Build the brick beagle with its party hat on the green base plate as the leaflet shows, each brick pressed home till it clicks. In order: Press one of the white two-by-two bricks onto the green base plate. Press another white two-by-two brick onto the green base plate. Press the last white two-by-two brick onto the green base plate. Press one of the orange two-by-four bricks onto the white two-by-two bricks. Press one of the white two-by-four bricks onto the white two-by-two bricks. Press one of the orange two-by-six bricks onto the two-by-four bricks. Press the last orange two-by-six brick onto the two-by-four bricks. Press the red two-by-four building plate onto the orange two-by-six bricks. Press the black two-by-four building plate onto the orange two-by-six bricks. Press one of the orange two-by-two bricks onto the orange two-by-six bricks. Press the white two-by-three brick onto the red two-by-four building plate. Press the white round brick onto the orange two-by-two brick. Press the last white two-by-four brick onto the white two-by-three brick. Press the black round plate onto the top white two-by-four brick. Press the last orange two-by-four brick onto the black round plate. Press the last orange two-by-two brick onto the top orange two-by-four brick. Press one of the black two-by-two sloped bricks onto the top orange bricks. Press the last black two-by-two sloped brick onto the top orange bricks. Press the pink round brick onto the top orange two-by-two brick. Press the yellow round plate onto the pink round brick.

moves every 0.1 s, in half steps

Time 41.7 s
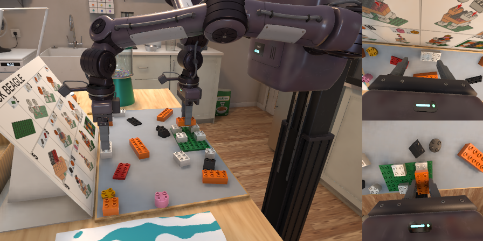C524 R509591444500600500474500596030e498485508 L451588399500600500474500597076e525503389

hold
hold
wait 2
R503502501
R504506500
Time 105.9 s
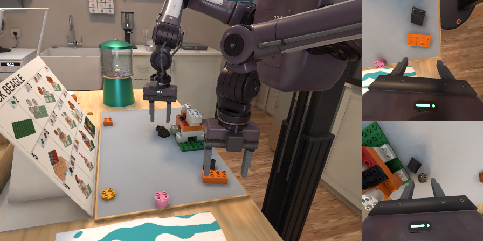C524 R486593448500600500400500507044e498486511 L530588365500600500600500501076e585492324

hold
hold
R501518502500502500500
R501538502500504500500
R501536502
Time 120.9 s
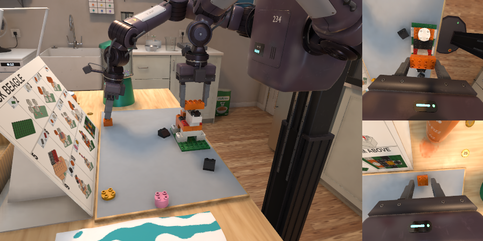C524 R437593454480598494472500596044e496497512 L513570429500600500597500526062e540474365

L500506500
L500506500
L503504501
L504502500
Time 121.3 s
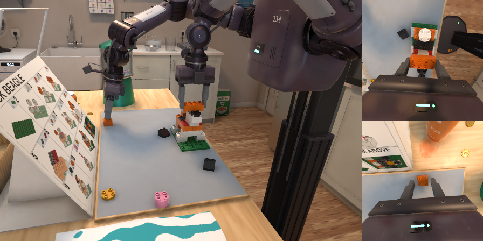C524 R437593454480598494472500596044e496497512 L513571429500600499597500526062e539475366

L503502498
L503504498
L503504498
L503508498
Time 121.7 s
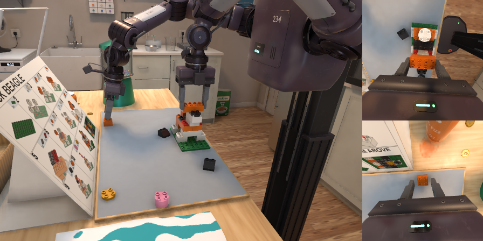C524 R437593454480598494472500596044e496497512 L513572429500600500596500526062e539476365

L503514498
L503512498500500500500
L503508498
hold
hold
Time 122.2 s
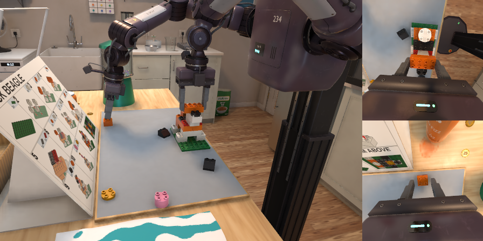C524 R437593454480598494472500596044e496497512 L513573429500600500596500526062e539476365

R502518499 L503504498
R502534499 L503500498
R503532501 L503498498
R503518498500500500460 L503498498500500500514
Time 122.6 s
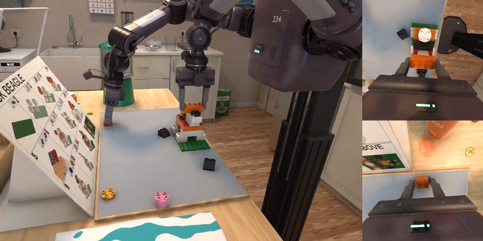C524 R437598454480598494472500596044e495501511 L513573429500600500596500526062e539476365

R504506500500500500460
R504498500500500500460
hold
hold
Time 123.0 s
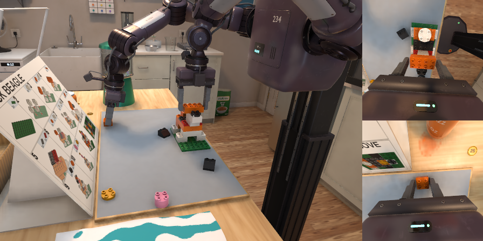C524 R437600454480598494472500596039e495501511 L513573429500600500596500526072e539476365

R502498499500500500468
R503496498 L502496499
R510482497 L503482501
R520462495 L503468494500502500500
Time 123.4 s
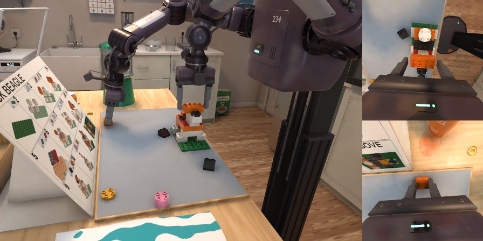C524 R437598454480598494472500596030e495500511 L513571429500600500596500526076e540475365

R549440486e508462514 L508472457500512500500e530482467
R576428475e510454517 L511486418500524500468e546486439
R594430467e511460515 L512506396500530500500e551500427
R602436465e509466508 L513526389500532500500e551514427
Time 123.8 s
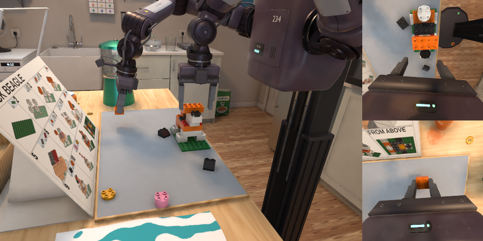C524 R452584450480598494472500596030e498491516 L514568414500600500599500511076e549473353

R605442466e507470501 L510538393500532500500e549522433
R607446465e508466491 L510544400500530500500e547524441
R608452464500502500500e512452477 L510548412500526500500e539526455
R611456465e518440467 L510548428498522501500
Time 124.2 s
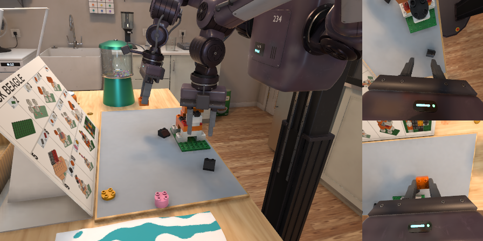C524 R475572442479598494473500596030e500482515 L516578392500600501599500489044e560478340

R615458464e519444461 L507546448498516501500
R614464463e517456458 L505540468498510501500e505532484
R606472468e522456453 L503528485e499532487
R594480472e521462451 L502518495500502500500e496524493
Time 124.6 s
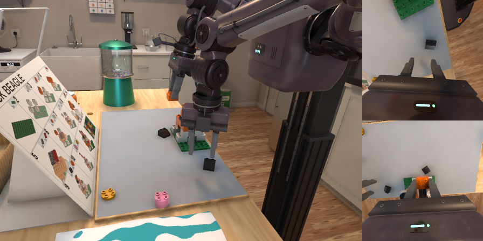C524 R499564434479598494473500596030e505470507 L517587383500600500598500480044e563484335

R578490476e510480457 L500508500e495512498
R562502483e503496464 Le496506500
R538510490
R519512496499502498500
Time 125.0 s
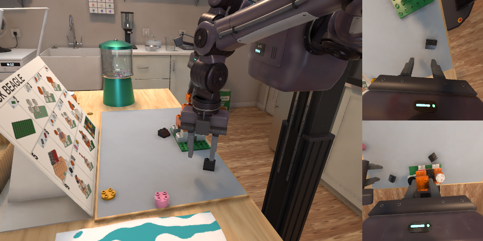C524 R512564430479598495473500596030e507468499 L517588383500600500598500479044e562486335

R507506501
hold
hold
hold
hold
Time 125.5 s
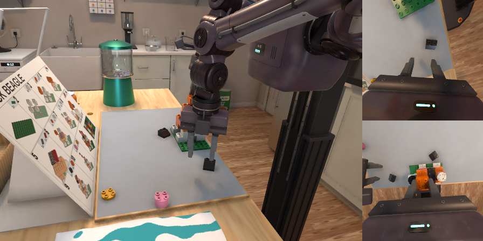C524 R513565429480598494474500596030e506468498 L517588383500600500598500479044e562486335

R501500502 L502498503
L503498505
hold
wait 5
R504502502
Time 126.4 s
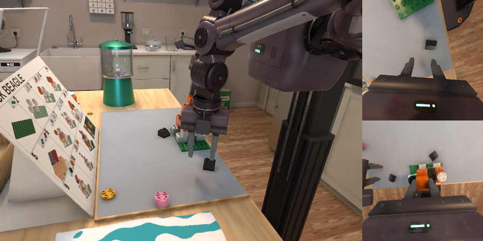C524 R513565429480598494474500596030e506468498 L517588383500600500598500479044e562486335

R504506502
hold
R501504502
R502504503
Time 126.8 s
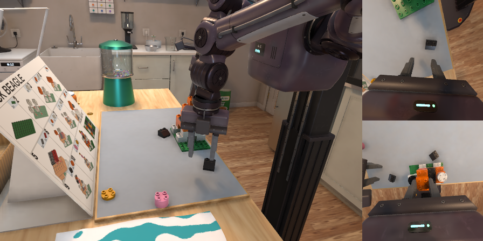C524 R513567429480598494474500597030e506469497 L517588383500600500598500479044e562486335

R502504503
R504508502
R504514502
hold
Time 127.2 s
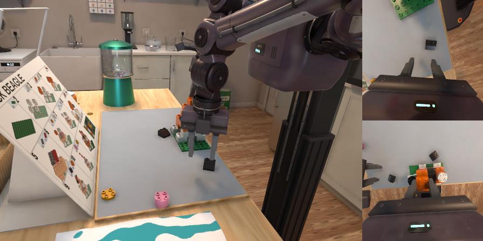C524 R513567429479598494474500597030e506469497 L517588384500600500598500480044e562486335

hold
R504504502
R504500502500500500514
R504498502 L501498502
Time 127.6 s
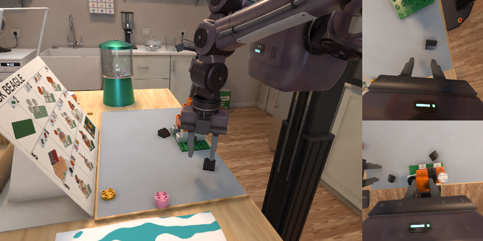C524 R513567429479598494474500597030e506470497 L517588383500600500598500479044e562486335

hold
hold
R502496503 L502498503
R501480502 L504498507
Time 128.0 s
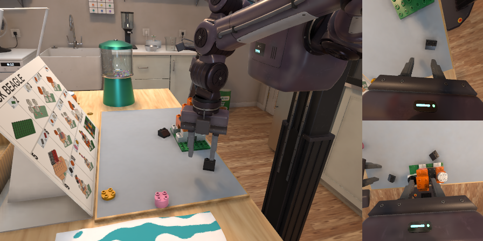C524 R513567429480598494474500597044e506469497 L517588384500600500598500480044e562486335

R498464505501502497500 L508496509
R485460518502518487500e510482529 L511496512
R470468533503536480493e511480540 L513496515
R463494540501546474500e498504540 L516498521
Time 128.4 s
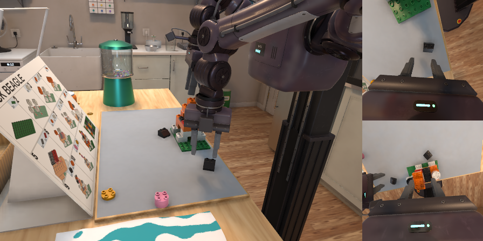C524 R509560432487599498487500599044e508465503 L519588386500600500598500480044e562486335

R458520540499550470500e482532540 L520504523
R455538539497550470500 L524514526
R457546538495550471500 L525520527
R459552537493550472500 L520522523
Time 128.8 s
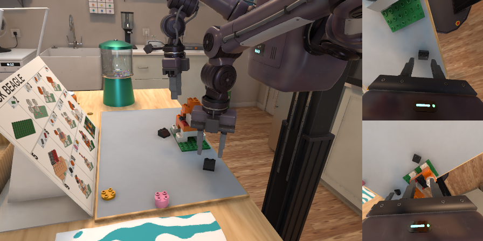C524 R498569441512599496531500595037e503475514 L524591391500600500598500479044e560487336

R459556537490550474500 L512518514
R460556532487546477500
R465554527486540480500 L504502502
R471550521489534485500
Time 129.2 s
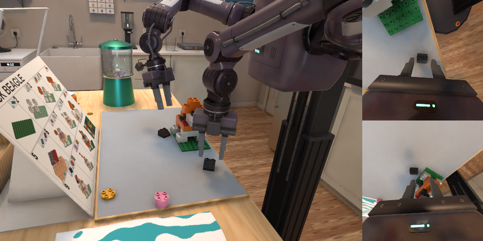C524 R490581448526595481560500580037e501488526 L525593393500600500598500480044e558488337

R478542515491526489500
R489530509494516494500 L502498499
R496520505496508498500e499508503
R498508501e498502497
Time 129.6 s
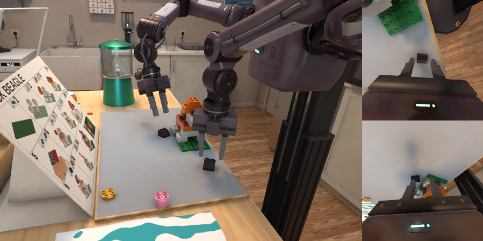C524 R487587450528593474568500573037e501494530 L525593392500600500598500479044e558488337

Re498500497
hold
hold
hold
L501520502
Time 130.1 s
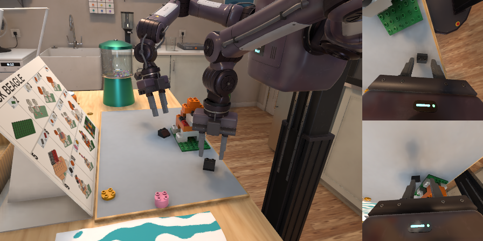C524 R487587450528593474569500573037e501494530 L525593392500600500598500479044e558488337

L500538500
L500532500e488532500
L500518500500500500460e495528496
L502508499498500501460
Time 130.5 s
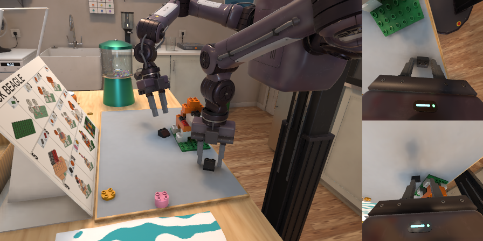C524 R486587450528593474569500573037e501494530 L524600392500600500598500479044e556494336

L504502500498500501460
hold
L503498501500500500469
hold
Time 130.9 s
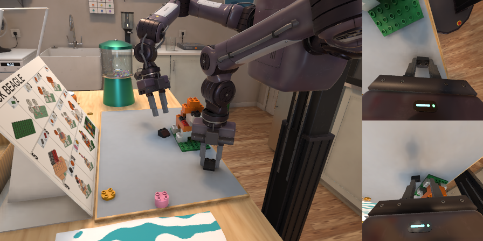C524 R487587450528593474569500573037e501494530 L525600392500600500598500479030e556494337

L501496502
L501478502501502502500
L499452507500506500500
L491420521500518500500
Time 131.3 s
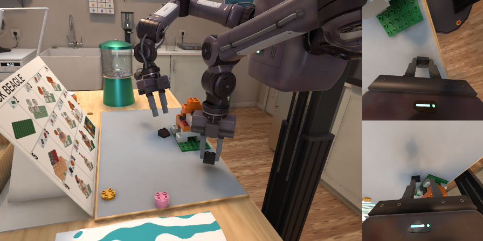C524 R487587449528593474568500573037e501494530 L524593393500600500597500476030e557492336

L481398539500532500500
L473392557500548500500e479436544
L464398571499562498500e468434557
L457410582499572498500e463432576
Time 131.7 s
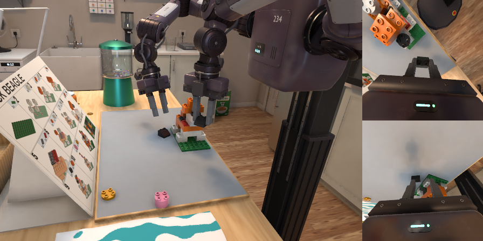C524 R487587450528593474568500573037e501494530 L517570406500600500580500439030e554479344

L455422587500576500500e468426589
L455442587500576500500e468442589
L459466578502570499500e468468578
L471500558503552501500
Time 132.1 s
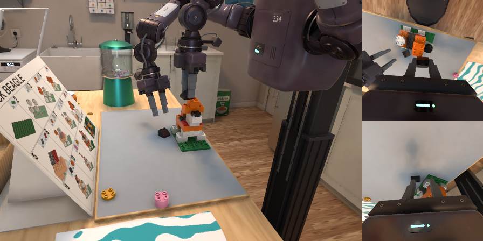C524 R487587450528593474568500573037e501494530 L507560425501600500536499407030e547466364

L484528532501532502500
L495534512501514502500
L500524500
L503512498
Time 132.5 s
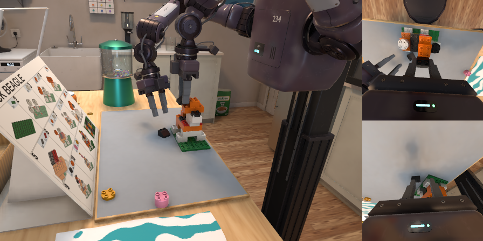C524 R486587450528593474568500573037e501494530 L505566428500600500527500404030e542468368

hold
hold
hold
hold
hold
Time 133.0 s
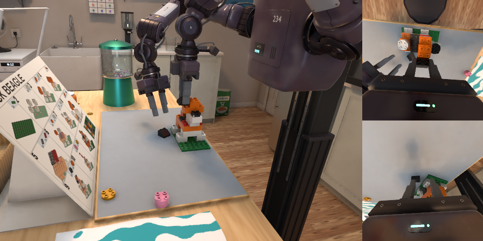C524 R487587450528593474569500573037e501494530 L505566428500600500527500404030e542469368

L502498496
hold
hold
L503500498
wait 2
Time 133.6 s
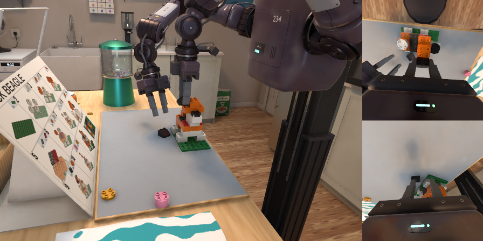C524 R487587450528593474568500573037e501494530 L505566427500600500527500404030e542469368

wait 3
L506500499500502500500
hold
L506502499
L504504500
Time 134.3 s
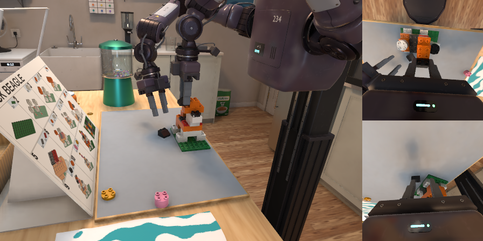C524 R487587450528593474568500573037e501494530 L506567427500600500526500403030e542469368

L503504498
L502502499
L503502498
L503504498
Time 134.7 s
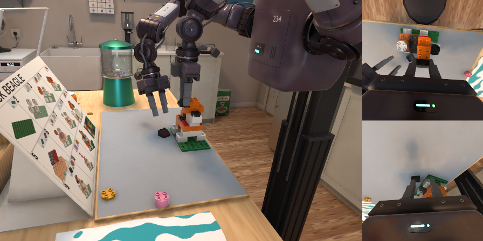C524 R487587450528593474569500573037e501494530 L506567427500600500526500404030e542469368

L504508500
L506512499
L506510499
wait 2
L503502498
L503500498500500500514
